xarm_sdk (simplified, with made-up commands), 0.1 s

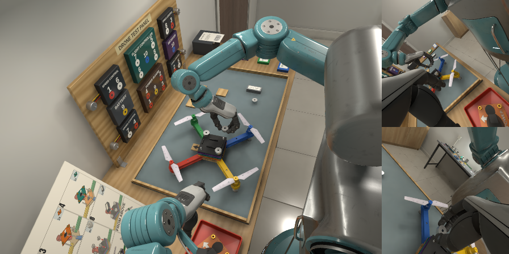R 463 -129 128, 0 0 -100, -97 -22 0, 13, tips 15 33 124, 24 62 125, 6 61 125. L 395 195 182, 0 0 -100, -8 100 0, 96, tips 15 12 123, 21 -104 125, 4 -106 125. Base. Camera 234 378 778, 38 -54 -75, -88 -47 -11
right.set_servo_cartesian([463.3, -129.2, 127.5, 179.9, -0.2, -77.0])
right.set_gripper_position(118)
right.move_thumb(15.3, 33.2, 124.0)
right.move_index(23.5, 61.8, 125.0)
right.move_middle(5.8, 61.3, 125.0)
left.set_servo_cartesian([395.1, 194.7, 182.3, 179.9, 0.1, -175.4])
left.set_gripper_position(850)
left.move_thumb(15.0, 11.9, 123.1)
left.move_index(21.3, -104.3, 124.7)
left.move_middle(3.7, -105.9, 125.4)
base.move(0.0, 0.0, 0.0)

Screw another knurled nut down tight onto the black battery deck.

right.set_servo_cartesian([464.7, -117.1, 117.7, 180.1, 0.0, -68.6])
right.set_gripper_position(0)
right.move_thumb(16.0, 43.6, 120.9)
right.move_index(22.7, 57.3, 124.0)
right.move_middle(6.1, 56.4, 123.0)
left.set_servo_cartesian([395.2, 194.3, 182.1, 179.9, 0.1, -175.4])
left.move_thumb(15.2, 11.6, 123.2)
left.move_index(21.3, -105.5, 124.4)
left.move_middle(3.8, -105.4, 125.4)
